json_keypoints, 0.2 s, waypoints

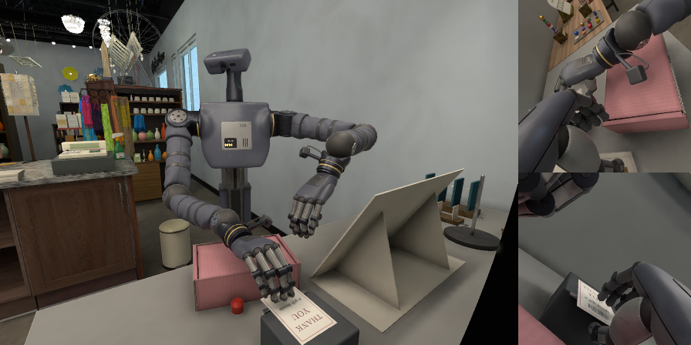R 752 33 942, 65 28 -71, 65 28 71, 31, tips 15 23 124, 21 68 125, 4 68 125, -13 66 122, -28 66 109. L 596 136 998, 0 0 -100, -52 85 0, 55, tips 15 -12 124, 21 -82 125, 4 -82 125, -13 -82 121, -28 -85 109. Base. Camera 1146 -72 1262, -96 15 -21, 16 99 0
{"right": {"points": [674.2, -0.5, 1027.2, 735.8, 25.6, 924.4, 768.7, 39.7, 960.1], "thumb": [15.0, 22.6, 123.9], "index": [20.8, 68.0, 125.0], "middle": [4.3, 68.4, 124.9], "ring": [-12.8, 65.9, 121.7], "little": [-27.7, 65.6, 108.9]}, "left": {"points": [596.9, 135.9, 1117.9, 576.8, 167.9, 997.9, 616.1, 103.6, 997.9], "thumb": [15.2, -11.6, 124.2], "index": [21.4, -82.0, 125.1], "middle": [4.0, -82.0, 125.1], "ring": [-12.9, -82.3, 121.5], "little": [-27.6, -84.6, 109.1]}, "base": [0.0, 0.0, 0.000]}

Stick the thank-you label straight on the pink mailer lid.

{"right": {"points": [674.7, -0.7, 1027.2, 738.5, 26.3, 926.8, 767.0, 38.5, 957.8], "thumb": [15.0, 25.9, 123.9], "index": [20.8, 64.0, 125.0], "middle": [4.3, 64.4, 124.9], "ring": [-12.8, 60.9, 121.7], "little": [-27.7, 60.6, 108.9]}, "left": {"points": [596.8, 136.1, 1118.0, 576.8, 167.9, 998.0, 616.0, 103.8, 998.0], "thumb": [15.3, -11.5, 124.2], "index": [21.5, -82.1, 125.1], "middle": [4.1, -82.7, 125.1], "ring": [-12.9, -82.5, 121.5], "little": [-27.5, -84.6, 109.1]}}
